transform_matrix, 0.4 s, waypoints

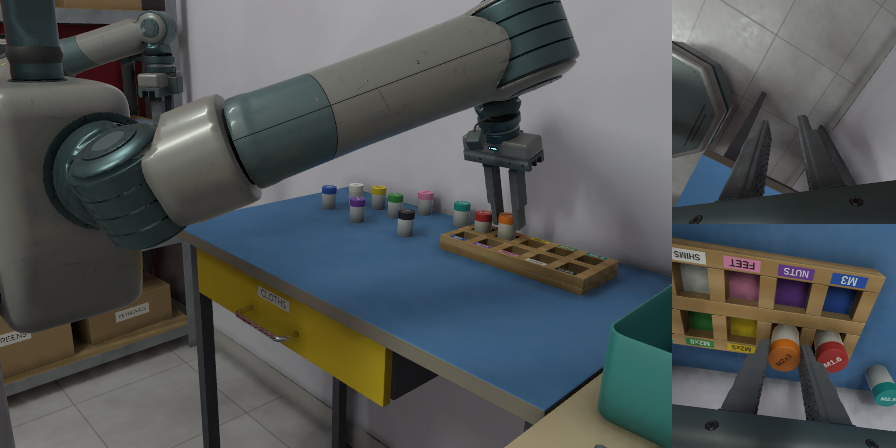R 745 -268 841, 31 0 -95, -1 100 -1, 32. L 422 432 907, 0 0 -100, 77 64 0, 30. Base. Camera -170 -836 1155, 63 72 -30, 75 -66 1
right matrix: -0.952 -0.008 0.307 0.745 -0.010 1.000 -0.004 -0.268 -0.307 -0.006 -0.952 0.841; gripper: 0.032
left matrix: -0.639 0.769 0.001 0.422 0.769 0.639 -0.003 0.432 -0.003 -0.001 -1.000 0.907; gripper: 0.030
base: 0.000 0.000 0.000

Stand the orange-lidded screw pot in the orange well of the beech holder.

right matrix: -0.951 -0.008 0.308 0.745 -0.010 1.000 -0.003 -0.269 -0.308 -0.006 -0.951 0.833; gripper: 0.029
left matrix: -0.640 0.769 0.001 0.422 0.769 0.640 -0.003 0.432 -0.003 -0.001 -1.000 0.907
